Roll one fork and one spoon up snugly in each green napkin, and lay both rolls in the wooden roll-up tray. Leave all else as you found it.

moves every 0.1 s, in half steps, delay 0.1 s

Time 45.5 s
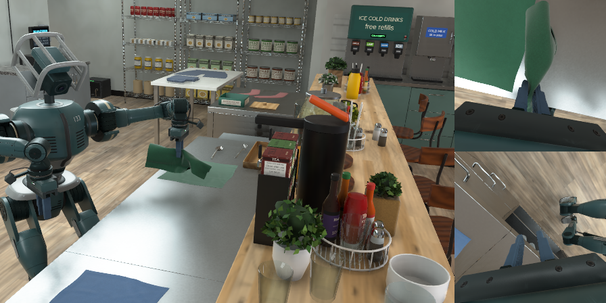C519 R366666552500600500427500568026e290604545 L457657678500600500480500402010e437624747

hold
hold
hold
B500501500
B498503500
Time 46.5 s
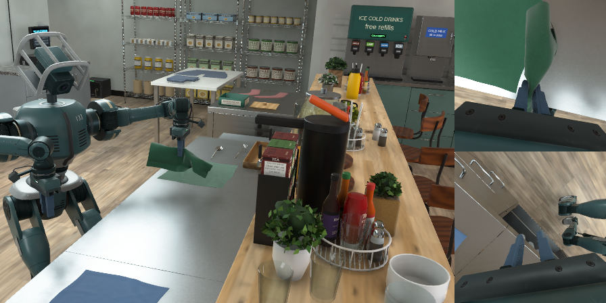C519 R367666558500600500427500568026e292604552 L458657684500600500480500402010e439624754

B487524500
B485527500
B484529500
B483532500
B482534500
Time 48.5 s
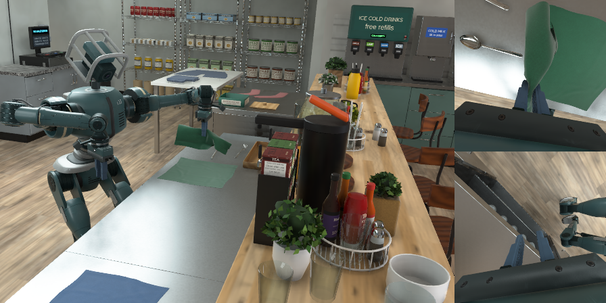C519 R389666636500600500427500568026e314604631 L480657762500600500480500402010e461624833

B489520500
B491517500
B493513500
B495510500
B496506500
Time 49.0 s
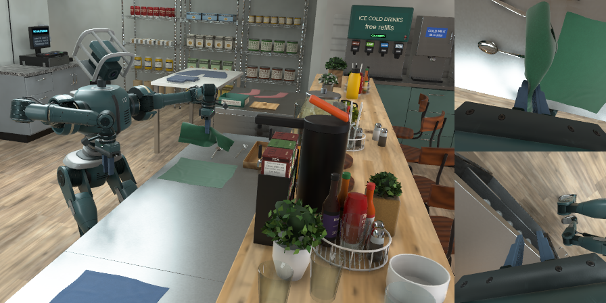C519 R391666647500600500427500568026e316604640 L483657773500600500480500402010e463624842

hold
hold
hold
hold
hold
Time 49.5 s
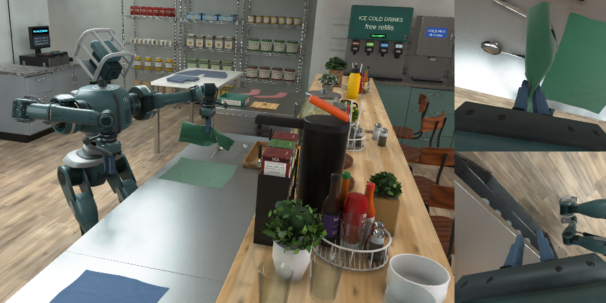C519 R392666648500600500427500568026e316604641 L483657774500600500480500402010e463624843

hold
hold
L530500503499482498500
L559502507498462494500
L583504509497448492500
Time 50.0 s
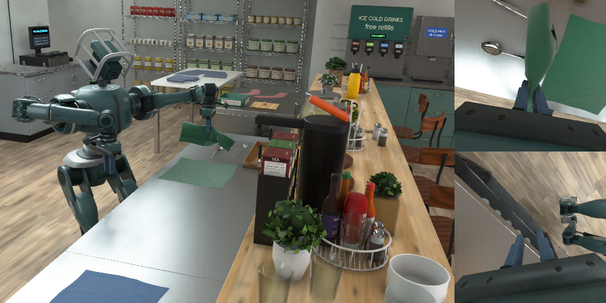C519 R391666648500600500427500568026e316604641 L487657774501600500489500401010e463624842

L599504511496438491500
L607502512493434490500
L607504512493434490500
L607502512493432490500
L607502512490432490500
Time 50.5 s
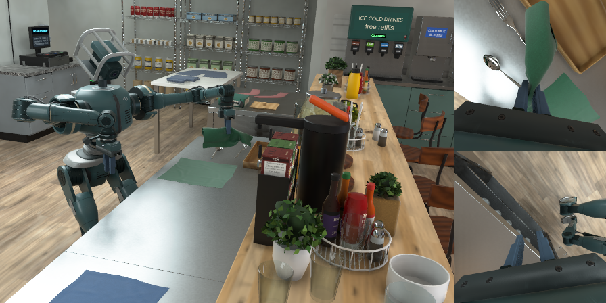C519 R392666648500600500427500568026e316604641 L511658777508600497539495408010e466624838

L607502512490434490500
L607502512489434491500e519490457
L606502510489436491500
L599502511487438492500
L576502507490452493500
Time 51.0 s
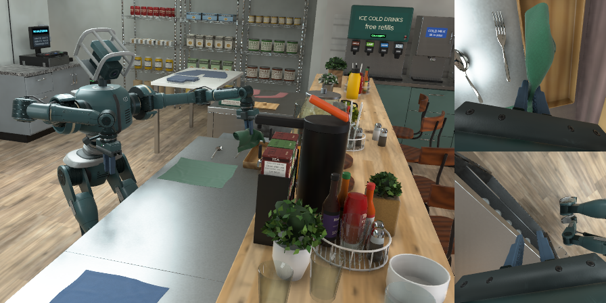C519 R392666648500600500427500568026e316604641 L542659781517598495587483454010e473622823

L553500506493466493500
L528498502497482495500
hold
hold
hold
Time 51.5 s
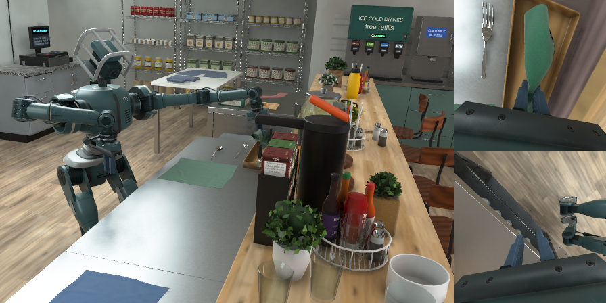C519 R392666648500600500427500568026e316604641 L552659782521598494594478474010e475622817

hold
L500500500
hold
L500512500
L500536500499500498500
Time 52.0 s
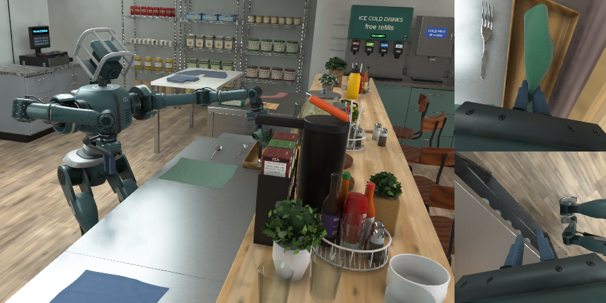C519 R392666648500600500427500568026e316604641 L552659781521598494594478474010e475622818

L500558500498500497500
L503566500498498494500
L512562496496498488500
L527554493494500482500
L539546489494500477500
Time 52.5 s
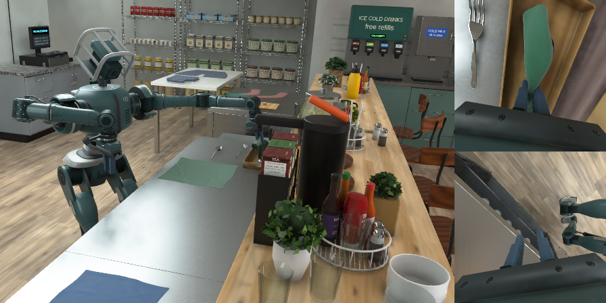C519 R392666648500600500427500568026e316604641 L553673781526596493593473475010e474628822

L545540487494500475500
L547532486493500473500e502508499
L545522487493502473500e502506499
L543514489493500473500e502512496
L542512490493500476500
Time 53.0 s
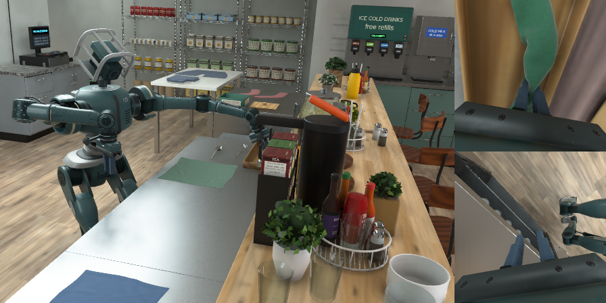C519 R392666648500600500427500568026e316605641 L565683778547587487584451477010e473631822

L533510491494500482514
L518506494497500490500
L506500498
hold
hold
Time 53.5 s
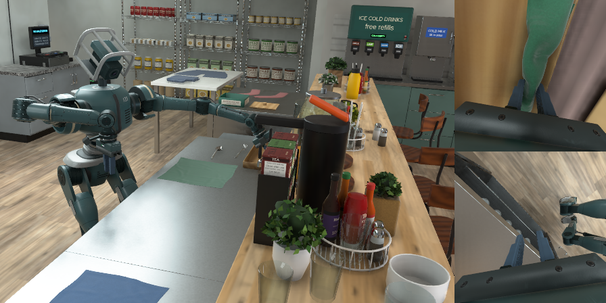C519 R392666648500600500427500568026e316604641 L571685776559579484577439480024e474634821

hold
hold
L486472505
L471444508
L464424511
L460422509
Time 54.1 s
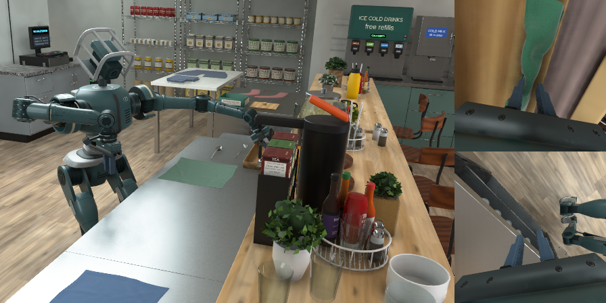C519 R392666648500600500427500568026e316604641 L567677777559579484577439480024e472632825

L450418509501502502500
L434418503502502503500
L413442481509508509500
L396476454513514515500
L390500439517516520500
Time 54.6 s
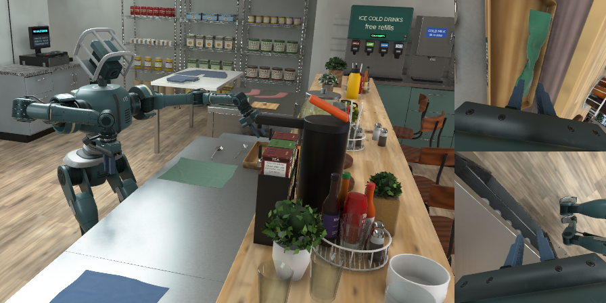C519 R391666648500600500427500568026e316604641 L546659774553583486579445472024e467627837

Re498500501 L387510435516518523500e508490484
L388512433516518523500
L387512431515520524500
L387512431515520524500
L385514432514520522500
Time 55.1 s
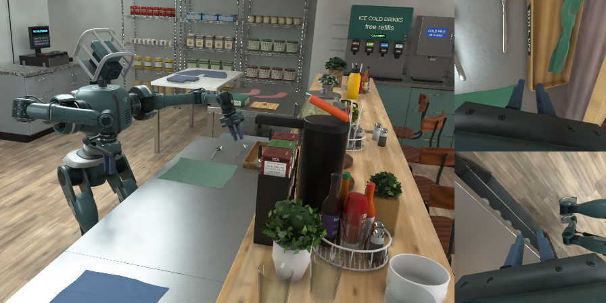C519 R392666648500600500427500568026e316604641 L520661759536593490581464454024e469625832

L385512432512520523500
L388512433510520525500e519492444
L388512433510522525500e519490437
L389510434509522523500e517492431
L393508436508520521500
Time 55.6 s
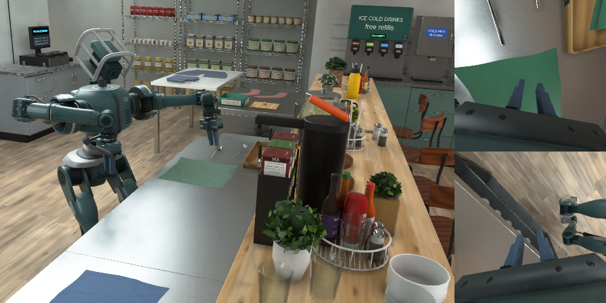C519 R392666648500600500427500568026e316604641 L489664741515599496575486436024e474624819

L403508444507518520500
L425506458504514517500
L453504472504508512500
L478502486
L492500496500502503500
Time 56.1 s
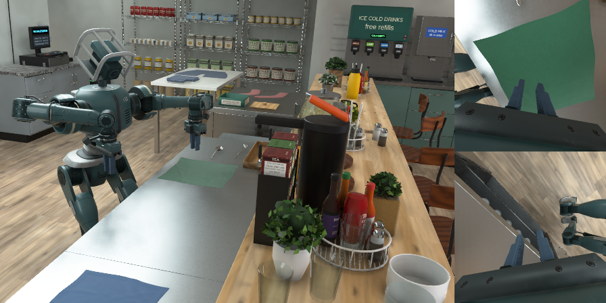C519 R392666648500600500427500568026e316604641 L469665730500600501568500426024e477624803

L500500500
hold
hold
hold
B500499504
B500499514
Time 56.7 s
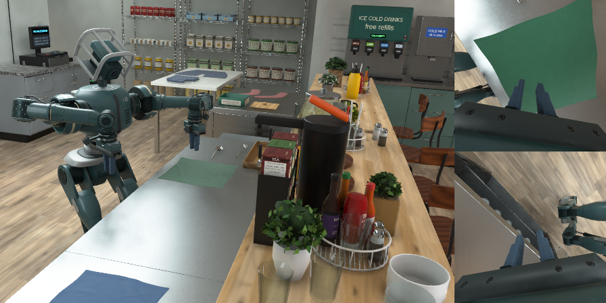C519 R392666648500600500427500568026e316604641 L469665729500600500567500426024e477624803

B501498529
B501496544
B501495556
B501495565
B502494570
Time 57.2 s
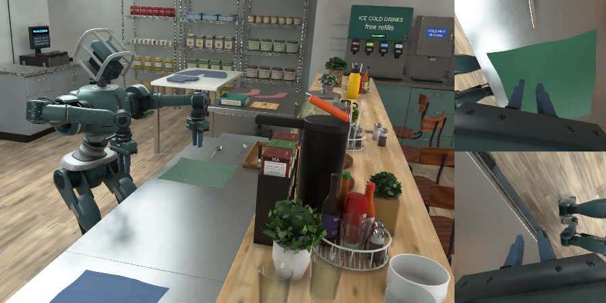C519 R410666655500600500416500555026e337604635 L472665748500600500579500439024e468624822

B502494572
B502494571
B502495566
B501495557
B501496547
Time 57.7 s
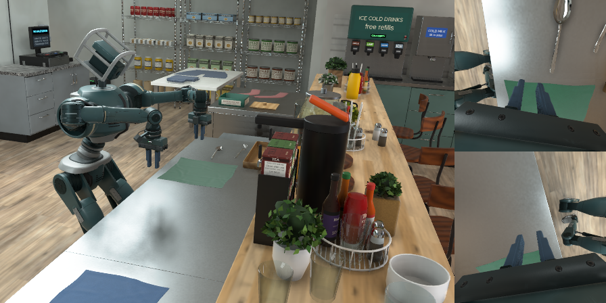C519 R435666670500600500405500532026e369604633 L471665777500600500592500460024e448624847

B500497533
B500499518
hold
hold
hold
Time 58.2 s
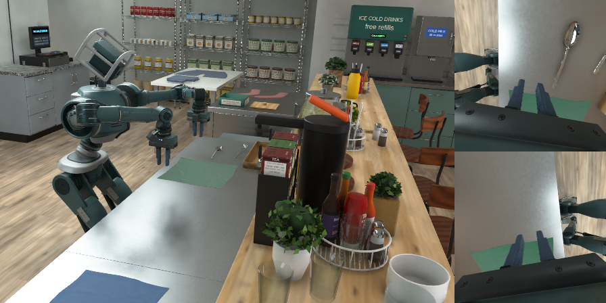C519 R440666675500600500403500526026e377604634 L470665784500600500594500466024e442624852

hold
hold
L527504507500500498510
L556506513499500496500
L583510519497500494500
L600512525497502492500
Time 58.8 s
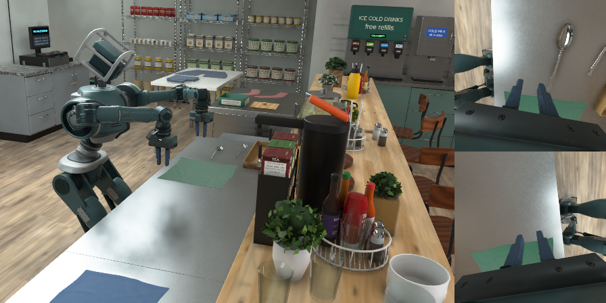C519 R440666675500600500403500526026e377604634 L476666785501600500594499466033e443625851

L609514528497502492500
L613514528497502492500
L610512526497500490500e518498465
L610512526499500490500e517496459
L608510526499502490500e522498449
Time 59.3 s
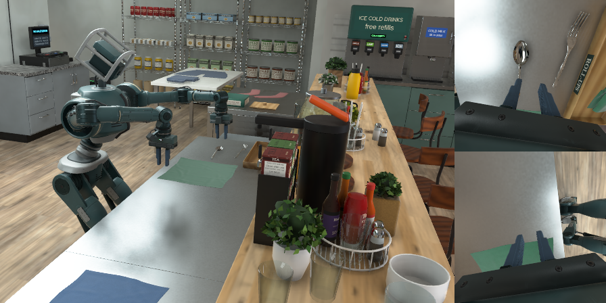C519 R440666675500600500403500526026e377604634 L507670792508600497594491466034e448626843

L600510523497502492500e523500441
L577508518497500492500e516498452
L552506511499500494500
L527502505
hold
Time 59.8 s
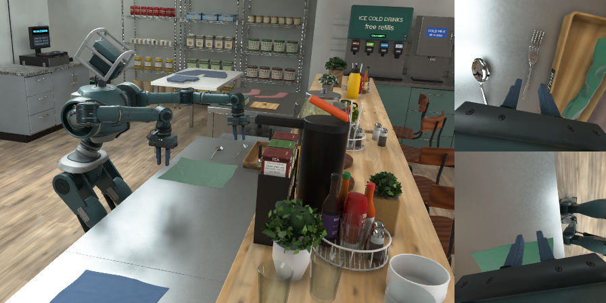C519 R440666675500600500403500526026e377604634 L527672797513599495593486465034e452625830

hold
hold
hold
L499528494500496498500
L499554490500490498500
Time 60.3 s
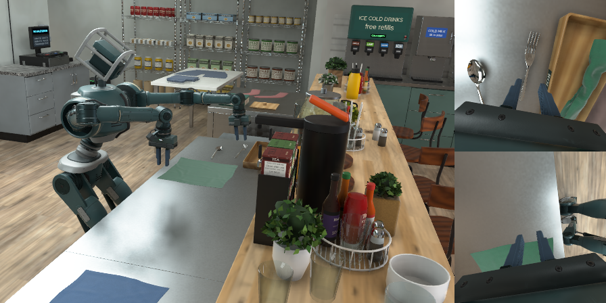C519 R440666675500600500403500526026e377604634 L528674797514599495593485466034e452626831

L499560490500490500500
L499550494
L498544498
L498540498
L500524498
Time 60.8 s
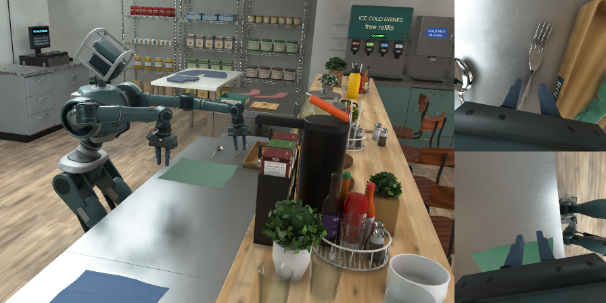C519 R440666675500600500403500526026e377604634 L527687796515599496594485470034e451632830

hold
hold
L500500500500500500466
hold
hold
hold
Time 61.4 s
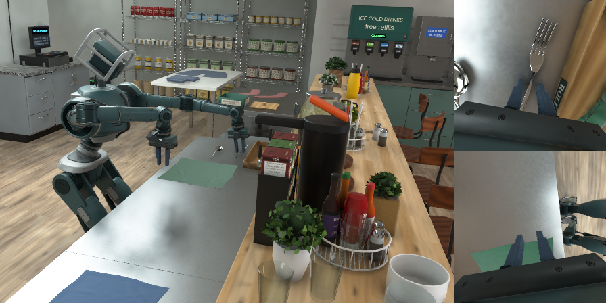C519 R440666675500600500403500526026e377604634 L527689795515599496594485470017e451634830

hold
hold
hold
hold
L498466496500506500500
L490436487502516500500
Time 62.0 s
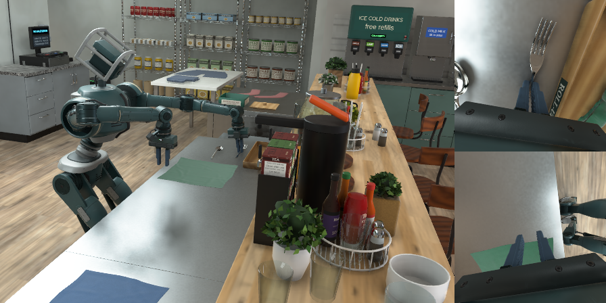C519 R440666675500600500403500526026e377604634 L527688795514599496594485470007e451633831

L473432465506546501500e501466504
L458454443512574502500e501474496
L451476432512586502500e503486492
L448490428512590502500e502494488
L449498430510590503500e506498483
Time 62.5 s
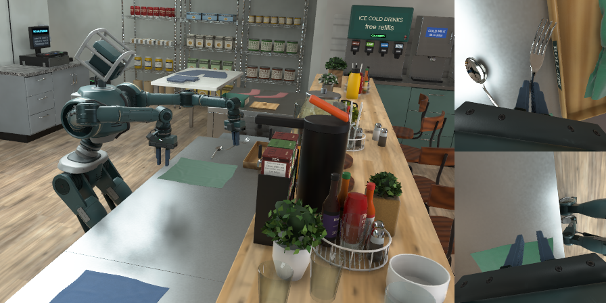C519 R440666675500600500403500526026e377604634 L518676783512599496563490423007e452627830

L451500430510590503500e505500477
L451500430510592503500e505498475
L451500430508592503500e506498471
L449500430508590503500e504498467
L449502430508590503500e505494461
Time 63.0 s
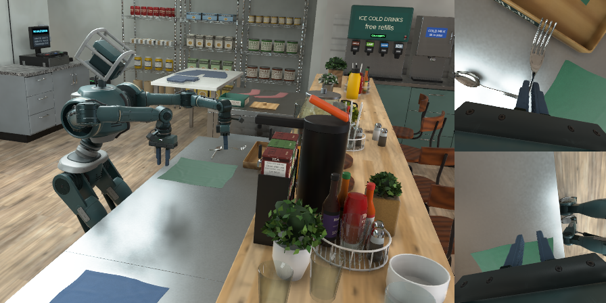C519 R440666675500600500403500526026e377604634 L504676764508600498483499401007e453627822

L451500430506592503500
L451498430506592503500
L449500430506590503500
L449500430504590503500
L449500430505592505500
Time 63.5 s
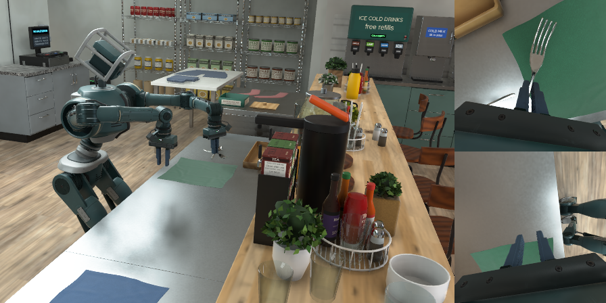C519 R440666675500600500403500526026e377604634 L492676747505600499420503441007e454626813

L451500430502592504500e497496446
L451506430502590504500e495498444
L453516435502584504500e493506446
L466540454501562504500e495518460
L483558476500534502500
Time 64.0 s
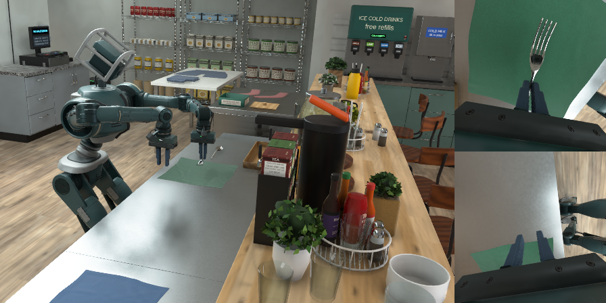C519 R440666675500600500403500526026e377604634 L478677728501600501402501520007e453627798

L495556491500514500500
L498542498500504500510
L500522500500500500508
hold
L500500500
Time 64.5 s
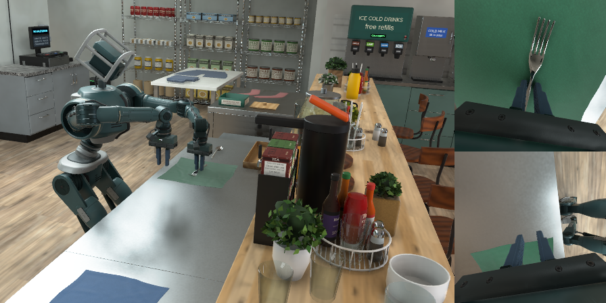C519 R440666675500600500403500526026e377604634 L476689725500600501407500536015e452633795

hold
hold
hold
L501466504500496500500
L503434510500486500519
L510430529498456498500
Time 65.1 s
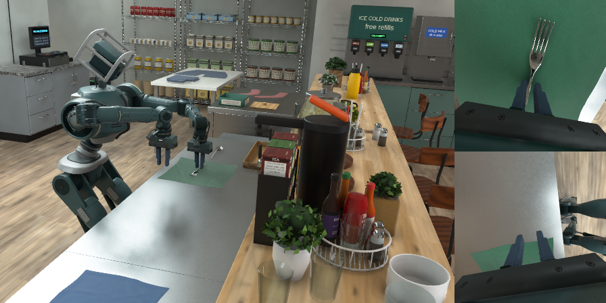C519 R440666675500600500403500526026e377604634 L476684725500600501406500533015e452632796

L515448553500424498500e507470552
L518472564500408500500e507478556
L518488562500406500500
L518496564500406500500
L518498564500408500500
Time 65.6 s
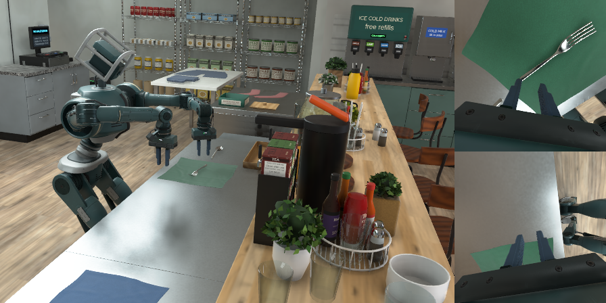C519 R440666675500600500403500526026e377604634 L480675739500600500407501462034e454625808

L518498564500406498500
L518498564500404498500e495496555
L516498562500406500500
L518498562500406500500
L518498564500406500500
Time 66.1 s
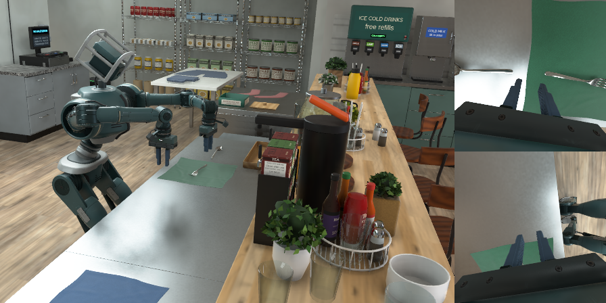C519 R440666675500600500403500526026e377605634 L485674756500600500469501405034e453626823

L516498564500406500500
L516496562500406498500e490496544
L518498562500408498500e488496544
L518498564500406500500e487496540
L518498564500406500500e487498538
